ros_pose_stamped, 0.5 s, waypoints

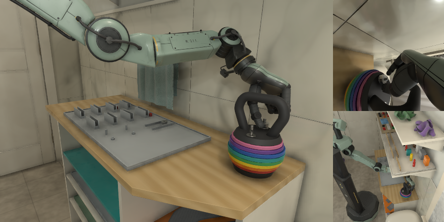R 297 -720 135, -47 -2 -88, 5 -100 -1, 17, tips 18 31 149, 21 81 150, 8 52 90, -13 48 80. Base. Camera -331 -515 345, 95 13 -29, 14 -99 1
pose: {position: {x: 0.2972, y: -0.7200, z: 0.1348}, orientation: {x: 0.969, y: 0.023, z: -0.245, w: 0.003}}
gripper: {position: 0.0165}
thumb: {thumb_x: 0.0183, thumb_y: 0.0310, thumb_z: 0.1486}
index: {index_x: 0.0205, index_y: 0.0809, index_z: 0.1504}
middle: {middle_x: 0.0082, middle_y: 0.0524, middle_z: 0.0896}
ring: {ring_x: -0.0135, ring_y: 0.0481, ring_z: 0.0796}
base: {forward: 0.0000, left: 0.0000, turn_left: 0.000}

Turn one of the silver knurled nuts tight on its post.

pose: {position: {x: 0.3026, y: -0.6984, z: 0.1358}, orientation: {x: 0.971, y: 0.018, z: -0.240, w: 0.004}}
gripper: {position: 0.0156}
thumb: {thumb_x: 0.0201, thumb_y: 0.0323, thumb_z: 0.1487}
index: {index_x: 0.0197, index_y: 0.0801, index_z: 0.1499}
middle: {middle_x: 0.0074, middle_y: 0.0519, middle_z: 0.0895}
ring: {ring_x: -0.0134, ring_y: 0.0481, ring_z: 0.0797}
